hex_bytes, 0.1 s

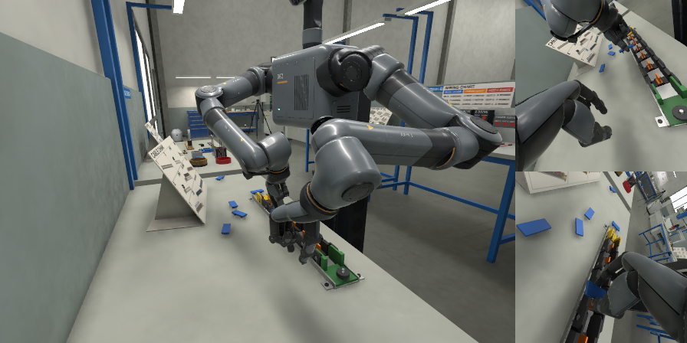R 62 324 725, 27 96 -9, -14 13 98, 10, tips 15 27 123, 25 61 124, 6 45 64, -13 42 57. L 66 290 438, -3 100 3, 62 4 -78, 12, tips 17 -26 123, 25 -66 125, 6 -44 75, -13 -40 67. Base. Camera 410, -1 27 96, 100 3 0

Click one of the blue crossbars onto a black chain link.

78280686982580880CFFF800800800800800800800800800800800800800800800800800800DF4800800800800800800800800800800800800800800800
